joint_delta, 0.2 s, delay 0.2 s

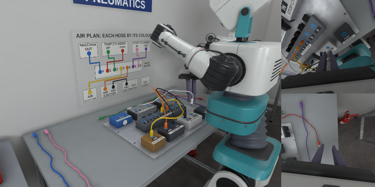R joints 108 79 -94 103 -84 102 -141, 401 -439 172, 0 0 -100, -25 -97 0, 36. L joints 112 -9 -109 90 -49 89 47, 272 -25 116, -31 32 -90, -65 -76 -5, 13. Torso joints 373. Base. Camera -167 799 462, 67 -66 -33, -70 -71 1

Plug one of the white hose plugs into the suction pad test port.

L451484461492484494482487
